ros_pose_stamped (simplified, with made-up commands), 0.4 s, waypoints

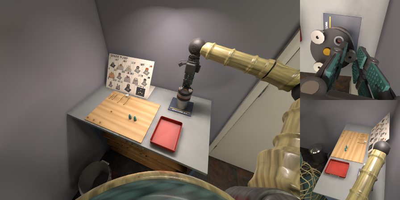R 706 -415 1079, -1 0 -100, 69 -73 0, 22. Base. Head -13 43. Camera 131 -20 1521, 71 -16 -68, -23 -97 0
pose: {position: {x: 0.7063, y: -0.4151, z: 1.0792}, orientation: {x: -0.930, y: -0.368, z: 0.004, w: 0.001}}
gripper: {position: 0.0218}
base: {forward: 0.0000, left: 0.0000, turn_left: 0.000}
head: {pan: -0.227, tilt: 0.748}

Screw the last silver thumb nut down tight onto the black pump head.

pose: {position: {x: 0.7063, y: -0.4151, z: 1.0792}, orientation: {x: -0.999, y: 0.037, z: 0.005, w: -0.002}}
gripper: {position: 0.0130}
